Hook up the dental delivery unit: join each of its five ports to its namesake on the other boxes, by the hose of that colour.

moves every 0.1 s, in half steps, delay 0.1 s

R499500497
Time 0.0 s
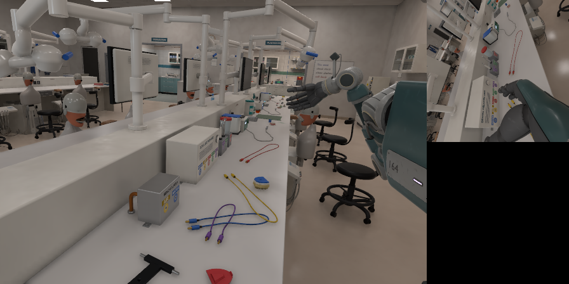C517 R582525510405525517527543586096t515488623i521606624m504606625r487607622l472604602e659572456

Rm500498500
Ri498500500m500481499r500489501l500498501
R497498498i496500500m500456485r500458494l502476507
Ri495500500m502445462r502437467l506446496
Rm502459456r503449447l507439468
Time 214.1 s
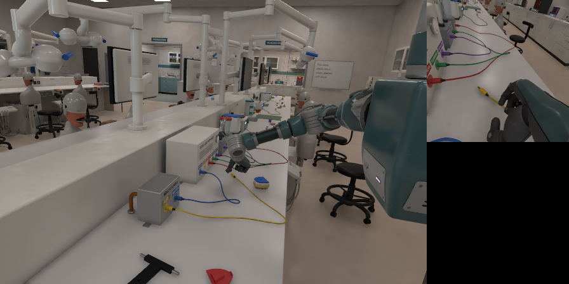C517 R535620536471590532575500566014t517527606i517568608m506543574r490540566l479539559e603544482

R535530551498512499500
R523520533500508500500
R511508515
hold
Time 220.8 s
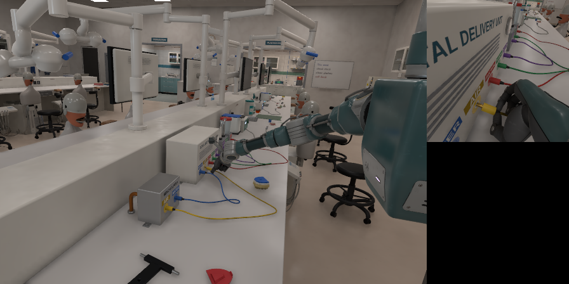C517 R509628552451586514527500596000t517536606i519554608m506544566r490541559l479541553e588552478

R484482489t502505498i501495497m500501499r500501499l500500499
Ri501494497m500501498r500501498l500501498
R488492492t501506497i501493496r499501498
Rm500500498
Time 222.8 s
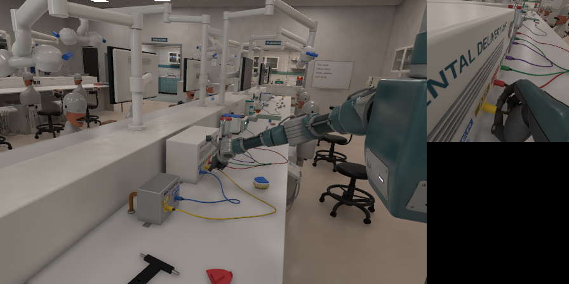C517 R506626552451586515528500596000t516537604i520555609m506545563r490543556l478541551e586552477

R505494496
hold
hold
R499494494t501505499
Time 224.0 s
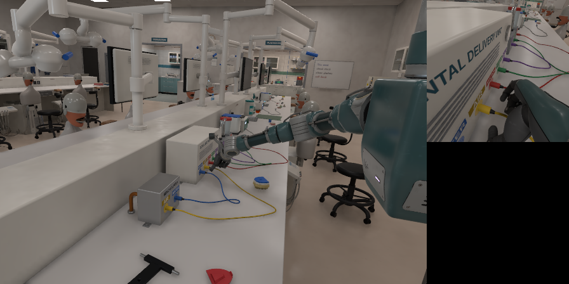C517 R510621551451586514527500596033t515513610i515580611m506543574r490540566l479539558e596547481

R564432478501500506500
R577432476501500506500
R583434475501500506500
R580436475501500506500
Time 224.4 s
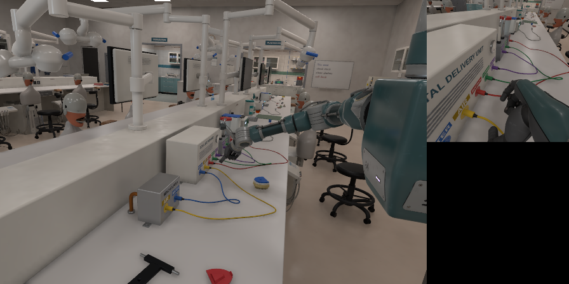C517 R523607547448584515527500596033t515513610i515580611m506544575r490540566l478539559e615534484

R573442475501500506500
R557456481
R538472487
R517486492499498502500
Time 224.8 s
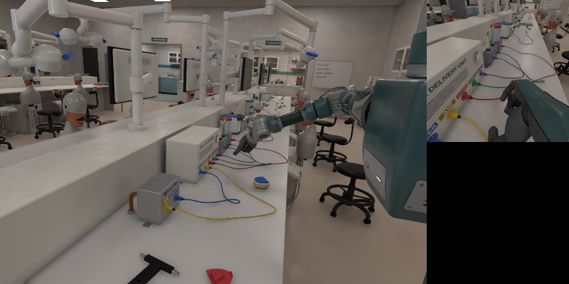C517 R537597543445582516528499596033t515513610i515580611m506544575r490540566l478539559e626522483

hold
hold
hold
hold
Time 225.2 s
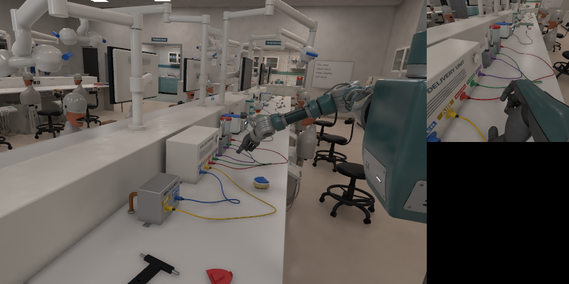C517 R538596543445582515527500596033t515513610i515580611m506544575r490540566l478539559e627521482

hold
hold
hold
hold
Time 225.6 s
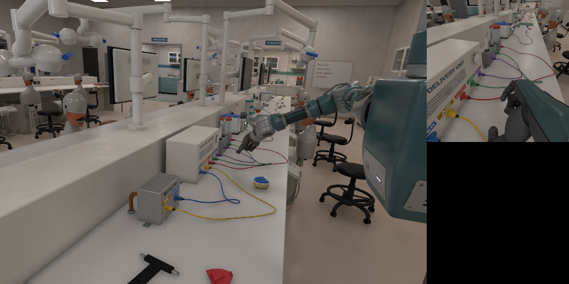C517 R538596543445582515527500596033t515513610i515580611m506544575r490540566l478539559e627521482

hold
hold
hold
hold
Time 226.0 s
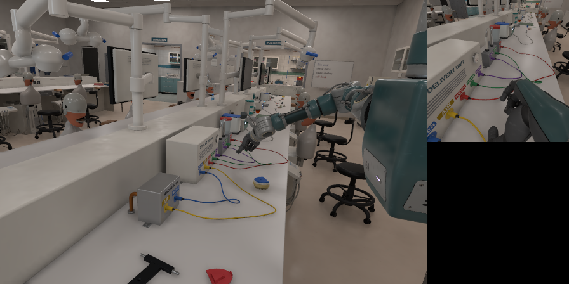C517 R538596543445582515527500596033t515513610i515580611m506544575r490540566l478539559e627521482

done
